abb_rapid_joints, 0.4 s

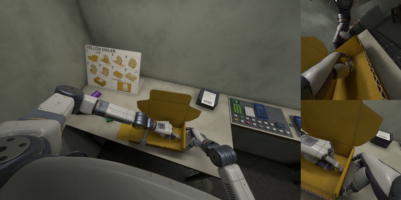R joints -11 24 -21 120 25 -55 32, 399 -90 887, -5 47 -88, 99 10 -1, 68, tips 14 -9 122, 16 105 123, 6 44 75, -10 40 66, -21 39 60. L joints 55 39 -106 102 48 -4 3, 393 -4 858, 8 -34 -94, -22 91 -35, 0, tips 32 -78 95, 29 -107 123, 5 -40 64, -10 -38 58, -22 -38 54. Torso joints 829. Head 18 52. Camera 121 23 1533, 58 19 -79, 31 -95 0
T_ROB_R: MoveAbsJ [-11.3,24.0,-21.1,120.1,24.8,-55.3,31.8], vmax, fine, tool0;
T_ROB_R: g_MoveTo 68.5;
T_ROB_R: Set_thumb [13.8,-9.4,122.3];
T_ROB_R: Set_index [15.8,104.6,123.5];
T_ROB_R: Set_middle [6.1,43.5,74.6];
T_ROB_R: Set_ring [-10.1,40.0,65.8];
T_ROB_R: Set_little [-21.4,39.4,59.6];
T_ROB_L: MoveAbsJ [55.1,39.4,-106.2,102.0,48.0,-4.5,3.4], vmax, fine, tool0;
T_ROB_L: g_MoveTo 0.0;
T_ROB_L: Set_thumb [32.4,-78.1,94.6];
T_ROB_L: Set_index [28.6,-106.7,122.6];
T_ROB_L: Set_middle [5.4,-40.0,63.9];
T_ROB_L: Set_ring [-10.0,-38.0,58.4];
T_ROB_L: Set_little [-22.2,-38.0,54.3];
Set_torso [829.0];
Set_head [18.1,52.1];

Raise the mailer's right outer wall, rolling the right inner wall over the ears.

T_ROB_R: MoveAbsJ [-14.7,20.4,-19.9,121.6,17.8,-54.9,35.5], vmax, fine, tool0;
T_ROB_R: g_MoveTo 64.1;
T_ROB_R: Set_thumb [18.3,-8.3,122.5];
T_ROB_R: Set_index [16.1,97.4,125.6];
T_ROB_R: Set_middle [6.1,43.5,74.7];
T_ROB_R: Set_ring [-9.8,40.1,65.4];
T_ROB_R: Set_little [-21.1,38.6,58.9];
T_ROB_L: MoveAbsJ [67.6,34.0,-121.2,99.0,52.5,4.3,5.8], vmax, fine, tool0;
T_ROB_L: Set_index [30.7,-115.6,119.0];
T_ROB_L: Set_ring [-10.0,-38.0,58.3];
T_ROB_L: Set_little [-22.0,-38.0,54.3];
